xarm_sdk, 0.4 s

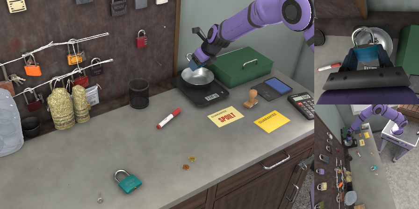R 806 -643 132, 42 -29 -86, -55 -84 1, 52. Camera 683 552 876, 18 -75 -63, -97 -24 1
arm.set_servo_cartesian([805.7, -643.3, 131.7, 179.1, -30.3, -32.6])
arm.set_gripper_position(467)

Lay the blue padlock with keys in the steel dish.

arm.set_servo_cartesian([792.9, -656.9, 71.3, 179.7, -21.3, -31.0])
arm.set_gripper_position(376)
